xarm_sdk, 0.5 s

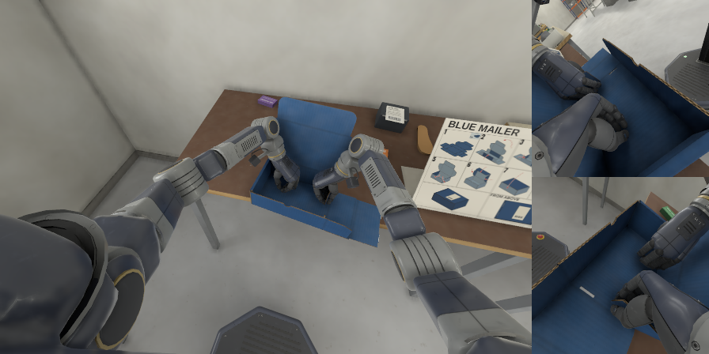R 550 -57 797, -13 -27 -96, 0 96 -27, 0, tips 20 39 123, 21 52 125, 4 47 123, -12 44 120, -28 49 109. L 556 102 796, -3 14 -99, 21 97 13, 2, tips 15 -36 124, 21 -53 124, 4 -54 123, -13 -58 121, -27 -60 109. Base. Camera 98 22 1438, 60 18 -78, 30 -96 0
right.set_servo_cartesian([549.9, -57.3, 797.4, -164.3, -7.0, 178.2])
right.set_gripper_position(0)
right.move_thumb(19.7, 38.7, 123.1)
right.move_index(21.0, 51.9, 124.8)
right.move_middle(3.5, 47.5, 123.4)
right.move_ring(-12.1, 43.5, 120.1)
right.move_little(-27.5, 48.7, 109.1)
left.set_servo_cartesian([556.3, 101.5, 796.0, 172.7, -3.2, 167.9])
left.set_gripper_position(15)
left.move_thumb(14.8, -36.5, 124.2)
left.move_index(21.0, -52.6, 123.6)
left.move_middle(3.9, -53.8, 123.3)
left.move_ring(-12.6, -57.8, 121.3)
left.move_little(-27.2, -60.3, 109.3)
base.move(0.0, 0.0, 0.0)

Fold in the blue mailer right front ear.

right.set_servo_cartesian([545.7, -63.1, 794.0, -161.7, -9.0, 177.8])
right.set_gripper_position(39)
right.move_thumb(19.5, 33.7, 123.5)
right.move_index(21.2, 56.7, 124.8)
right.move_middle(3.1, 52.3, 124.0)
right.move_ring(-12.7, 49.0, 120.8)
right.move_little(-27.5, 53.7, 109.1)
left.set_servo_cartesian([559.4, 106.4, 782.7, 171.9, -3.4, 168.1])
left.set_gripper_position(119)
left.move_thumb(14.7, -36.4, 124.4)
left.move_index(21.0, -64.4, 127.7)
left.move_middle(4.0, -63.9, 128.3)
left.move_ring(-12.7, -58.4, 121.5)
left.move_little(-27.3, -60.2, 109.3)
base.move(0.1, 0.0, 0.0)
